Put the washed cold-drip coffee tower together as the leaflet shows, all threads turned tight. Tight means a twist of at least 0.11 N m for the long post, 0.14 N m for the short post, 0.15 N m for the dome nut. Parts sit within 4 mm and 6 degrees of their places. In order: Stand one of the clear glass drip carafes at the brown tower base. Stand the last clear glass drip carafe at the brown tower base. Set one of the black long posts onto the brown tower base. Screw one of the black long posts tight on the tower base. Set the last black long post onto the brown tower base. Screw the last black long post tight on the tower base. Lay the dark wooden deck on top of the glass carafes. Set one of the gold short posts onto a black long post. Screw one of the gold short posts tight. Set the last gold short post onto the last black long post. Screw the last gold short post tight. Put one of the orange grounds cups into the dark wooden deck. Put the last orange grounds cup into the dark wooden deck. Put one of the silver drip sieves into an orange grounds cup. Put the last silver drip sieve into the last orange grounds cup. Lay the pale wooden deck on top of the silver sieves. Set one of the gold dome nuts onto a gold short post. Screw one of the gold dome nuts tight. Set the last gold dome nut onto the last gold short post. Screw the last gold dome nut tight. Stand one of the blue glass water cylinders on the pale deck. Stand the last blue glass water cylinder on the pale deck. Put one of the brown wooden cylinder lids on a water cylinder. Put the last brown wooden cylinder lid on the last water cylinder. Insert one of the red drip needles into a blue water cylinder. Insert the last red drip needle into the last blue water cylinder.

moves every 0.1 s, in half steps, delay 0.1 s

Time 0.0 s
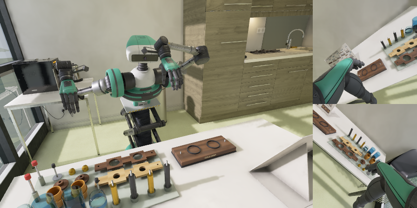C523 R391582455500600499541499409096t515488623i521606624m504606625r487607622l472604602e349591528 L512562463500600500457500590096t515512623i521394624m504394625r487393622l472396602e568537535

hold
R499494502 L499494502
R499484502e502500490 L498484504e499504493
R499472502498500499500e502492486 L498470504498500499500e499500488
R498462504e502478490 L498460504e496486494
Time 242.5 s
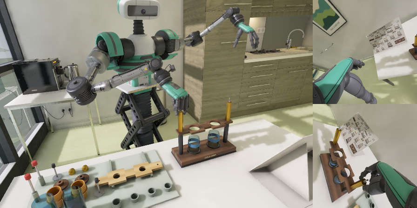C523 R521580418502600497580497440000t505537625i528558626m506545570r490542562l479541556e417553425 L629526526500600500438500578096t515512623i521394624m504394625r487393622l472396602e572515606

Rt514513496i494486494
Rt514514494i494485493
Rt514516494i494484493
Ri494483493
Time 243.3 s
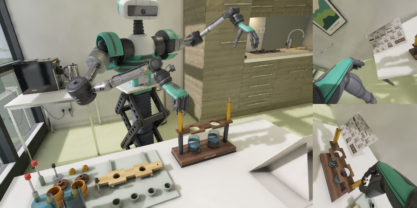C523 R521580418502600497580497440007t516532625i517563626m506545570r490542562l479541556e417553425 L629526525500600500438500578096t515512623i521394624m504394625r487393622l472396602e572515606

Rt501496500i498504500
Rt499497500i502503500
Rt492499500i507501500
Rt487503500i513497500
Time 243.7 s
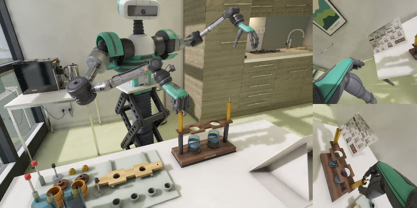C523 R521580419502600497580497440013t516528624i516567626m506545570r490542562l479541556e417553425 L629526526500600500438500578096t515512623i521394624m504394625r487393622l472396602e572515606

Rt486506500i513494500
R500500500t492508500i508493500
Rt502511499i499489498
Rt510515498i493485496
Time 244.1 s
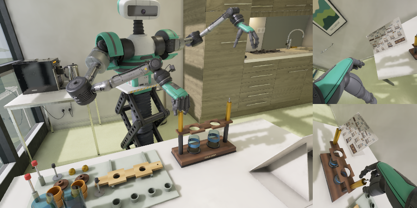C523 R521580419502600497580497440004t502534625i530561626m506545570r490542562l479541556e417553425 L629526526500600500438500578096t515512623i521394624m504394625r487393622l472396602e572515606

Rt513516497i492483494
Rt514511498i493487495
Rt515511497
Rt515512496
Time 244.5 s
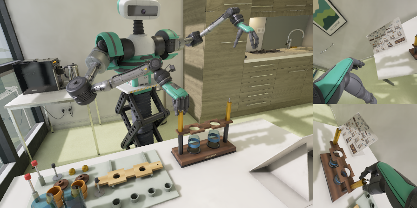C523 R521580419502600497580497440000t505536625i527559626m506545570r490542562l479541556e417553425 L629526526500600500438500578096t515512623i521394624m504394625r487393622l472396602e572515606

Rt514514495i494485493
Rt514515494i494484493
Rt513517494i494483493
Rt512518493
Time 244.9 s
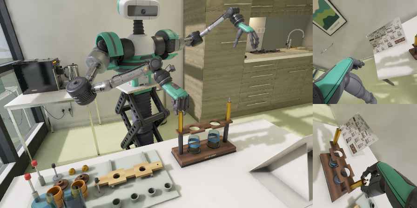C523 R521580418502600497580497440006t511533625i522562626m506545570r490542562l479541556e417553425 L629526525500600500438500578096t515512623i521394624m504394625r487393622l472396602e572515606

hold
Ri500481493
Rt502499499i497502499
Rt501496499i497505499
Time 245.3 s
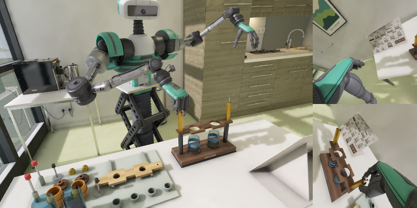C523 R521580418502600497580497440007t517531625i517562626m506545570r490542562l479541556e417553425 L629526525500600500438500578096t515512623i521394624m504394625r487393622l472396602e572515606

Rt500496500i499505500
Rt495498500i505502500
Rt489501500i511498500
Rt485506500i513494500
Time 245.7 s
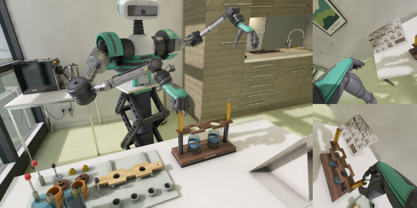C523 R521580419502600497580497440013t514528624i519567626m506545570r490542562l479541556e417553425 L629526526500600500438500578096t515512623i521394624m504394625r487393622l472396602e572515606

Rt489508500i510493500
Rt498510500i503491499
Rt507513499i495487497
Rt513516497i492483495
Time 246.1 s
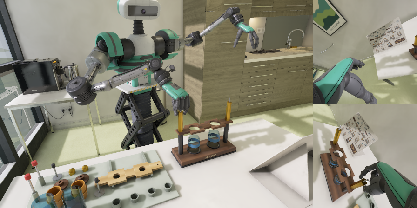C523 R521580419502600497580497440000t503536625i530558625m506545570r490542562l479541556e417553425 L629526526500600500438500578096t515512623i521394624m504394625r487393622l472396602e572515606

Rt515510498i493487495
Rt515510498
Rt514511497i493487494
Rt514513496
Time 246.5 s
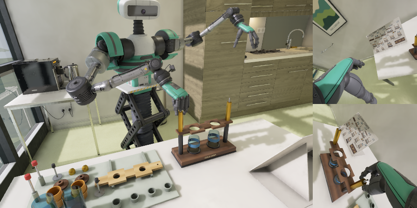C523 R521580418502600497580497440001t507536625i527559626m506545570r490542562l479541556e417553425 L629526526500600500438500578096t515512623i521394624m504394625r487393622l472396602e572515606

Rt513515494i493485493
Rt513516494
Rt513517493i495483493
Rt512519493i497482493
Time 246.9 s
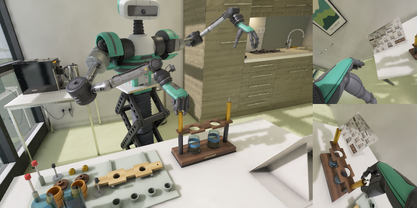C523 R521580419502600497580497440006t510533625i521562626m506545570r490542562l479541556e417553425 L629526526500600500438500578096t515512623i521394624m504394625r487393622l472396602e572515606

hold
Rt506500500i497501500
Rt505497500i497504500
Rt505496500i498505500
